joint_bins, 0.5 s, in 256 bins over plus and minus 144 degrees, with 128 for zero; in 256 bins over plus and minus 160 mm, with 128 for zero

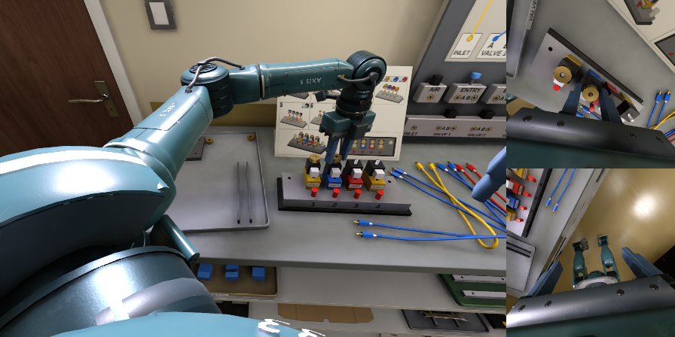R joints 126 25 -89 102 -54 98 -100, 349 -51 1206, 0 0 -100, 0 -100 0, 110. L joints 94 38 -88 78 -88 95 -73, 548 227 1022, 0 0 -100, 92 -39 0, 33. Torso joints 412. Base. Head 46 40. Camera 89 61 1350, 54 55 -64, 72 -70 0

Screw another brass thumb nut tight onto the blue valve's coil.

128 128 128 128 128 128 128 255 128 128 128 128 128 128 182 77 128 128 128 128 128 128
